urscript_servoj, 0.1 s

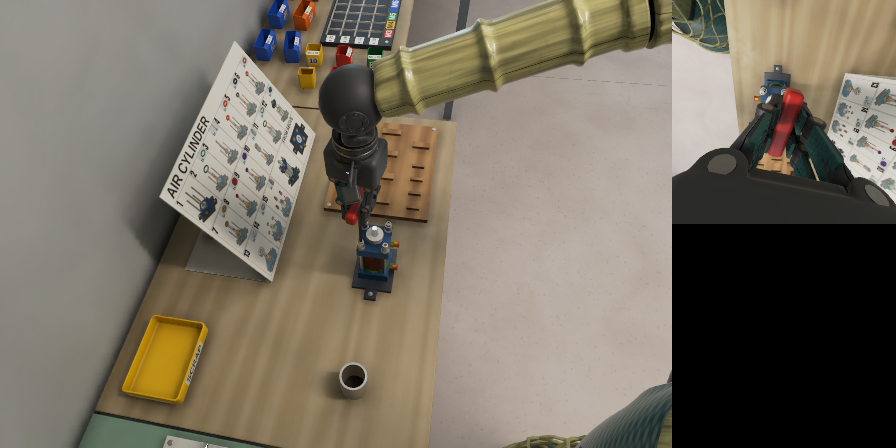R joints 162 18 27 102 -26 -71 114, 660 -147 248, 0 -2 -100, 99 12 0, 16. Torso joints 453. Base. Camera 403 275 921, 33 -46 -83, -86 -51 -7
servoj([2.8332, 0.3164, 0.4670, 1.7881, -0.4557, -1.2413, 1.9933])
rq_move(218)
set_torso([0.453])
set_base([0.000, 0.000, 0.0000])

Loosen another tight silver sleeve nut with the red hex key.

servoj([2.7689, 0.4227, 0.5869, 1.7865, -0.5626, -1.2969, 1.5886])
rq_move(255)
set_base([0.000, 0.000, -0.0003])
